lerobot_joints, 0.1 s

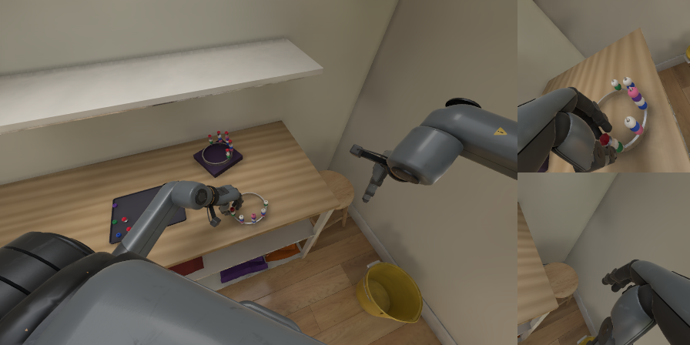R joints 70 71 -65 118 -125 81 -98, 520 -145 1073, 0 0 -100, 96 -28 0, 96, tips 17 -13 122, 29 106 123, 6 107 125, -18 107 121. L joints -22 24 5 114 -139 59 152, 411 245 851, 0 1 -100, -92 39 1, 19, tips 16 -29 123, 25 -65 125, 6 -65 124, -13 -40 66. Torso joints 751. Camera 121 27 1500, 58 23 -78, 36 -93 0
{"right_j1.pos": 69.9, "right_j2.pos": 70.5, "right_j3.pos": -65.4, "right_j4.pos": 118.4, "right_j5.pos": -125.2, "right_j6.pos": 81.1, "right_j7.pos": -97.6, "right_grip.pos": 100, "right_thumb_x.pos": 16.9, "right_thumb_y.pos": -12.7, "right_thumb_z.pos": 121.9, "right_index_x.pos": 29.1, "right_index_y.pos": 106.0, "right_index_z.pos": 123.5, "right_middle_x.pos": 5.6, "right_middle_y.pos": 107.0, "right_middle_z.pos": 124.6, "right_ring_x.pos": -18.0, "right_ring_y.pos": 106.8, "right_ring_z.pos": 121.1, "left_j1.pos": -22.3, "left_j2.pos": 24.0, "left_j3.pos": 4.9, "left_j4.pos": 113.7, "left_j5.pos": -138.6, "left_j6.pos": 59.0, "left_j7.pos": 151.6, "left_grip.pos": 20, "left_thumb_x.pos": 16.2, "left_thumb_y.pos": -29.2, "left_thumb_z.pos": 123.3, "left_index_x.pos": 25.2, "left_index_y.pos": -65.3, "left_index_z.pos": 124.8, "left_middle_x.pos": 5.6, "left_middle_y.pos": -65.0, "left_middle_z.pos": 124.1, "left_ring_x.pos": -13.1, "left_ring_y.pos": -40.1, "left_ring_z.pos": 66.2, "t1.pos": 751.4}

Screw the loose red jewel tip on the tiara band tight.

{"right_j1.pos": 69.9, "right_j2.pos": 70.6, "right_j3.pos": -65.4, "right_j4.pos": 118.5, "right_j5.pos": -125.2, "right_j6.pos": 81.1, "right_j7.pos": -97.6, "right_grip.pos": 100, "right_thumb_x.pos": 16.8, "right_thumb_y.pos": -12.7, "right_thumb_z.pos": 121.9, "right_index_x.pos": 29.1, "right_index_y.pos": 105.9, "right_index_z.pos": 123.5, "right_middle_x.pos": 5.6, "right_middle_y.pos": 107.0, "right_middle_z.pos": 124.6, "right_ring_x.pos": -18.0, "right_ring_y.pos": 106.8, "right_ring_z.pos": 121.1, "left_j1.pos": -22.3, "left_j2.pos": 24.1, "left_j3.pos": 4.8, "left_j4.pos": 113.7, "left_j5.pos": -138.6, "left_j6.pos": 59.1, "left_j7.pos": 151.4, "left_grip.pos": 20, "left_thumb_x.pos": 16.3, "left_thumb_y.pos": -29.3, "left_thumb_z.pos": 123.3, "left_index_x.pos": 25.0, "left_index_y.pos": -64.2, "left_index_z.pos": 124.8, "left_middle_x.pos": 5.6, "left_middle_y.pos": -65.6, "left_middle_z.pos": 124.0, "left_ring_x.pos": -13.2, "left_ring_y.pos": -40.2, "left_ring_z.pos": 66.0, "t1.pos": 751.4}
